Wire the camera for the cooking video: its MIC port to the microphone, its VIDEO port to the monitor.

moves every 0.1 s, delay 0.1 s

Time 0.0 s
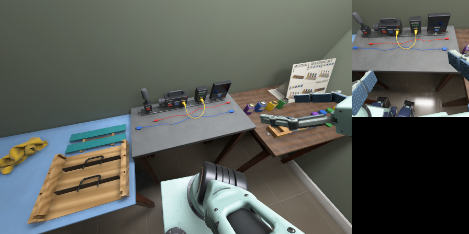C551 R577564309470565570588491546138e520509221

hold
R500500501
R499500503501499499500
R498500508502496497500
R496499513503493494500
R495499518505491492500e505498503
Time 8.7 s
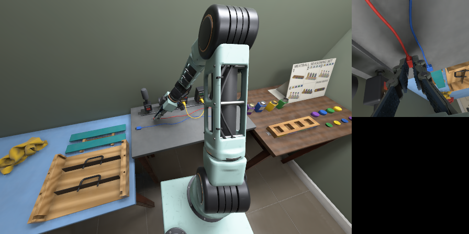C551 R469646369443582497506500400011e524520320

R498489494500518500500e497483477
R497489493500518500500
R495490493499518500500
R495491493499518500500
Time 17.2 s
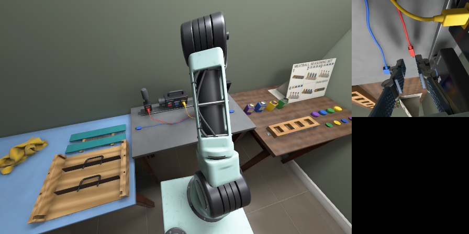C551 R572644400550582527453500588024e514524324

R500500500
R500501500
R502505503
R505509506500501500500
R506512508e508509510
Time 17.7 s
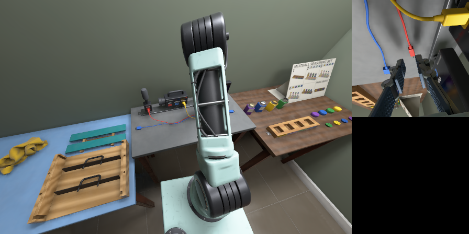C551 R573645401551582527453500588024e515525325

R505513507500501500500e508510511
R504513504
R502513502
R501511501
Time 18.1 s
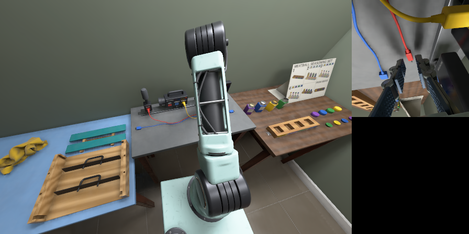C551 R575650404551582526455500589024e517529329

R500509500
hold
R500501500
hold
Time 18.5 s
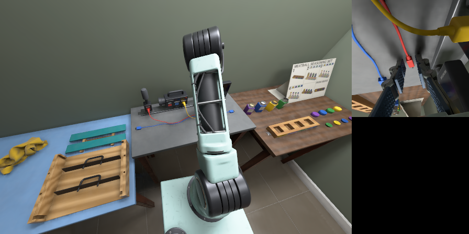C551 R575654404551582526455500589024e516532331

R500501500500501500476
hold
hold
hold
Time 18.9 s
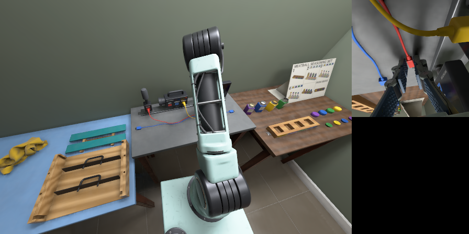C551 R575654404551582526455500589012e516532331

hold
hold
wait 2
R501493498
R501484495500499500500
